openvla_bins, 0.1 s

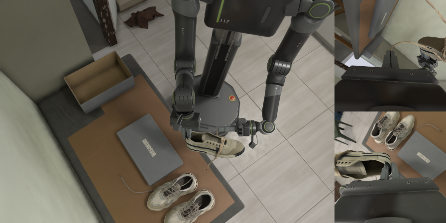R 78 99 1103, 10 71 70, -96 -12 26, 7. L 248 82 1275, -99 5 9, -8 19 -98, 1. Camera 1381, 2 -38 -92

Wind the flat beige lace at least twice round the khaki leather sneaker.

128 128 128 128 128 128 0 128 128 128 128 128 128 0
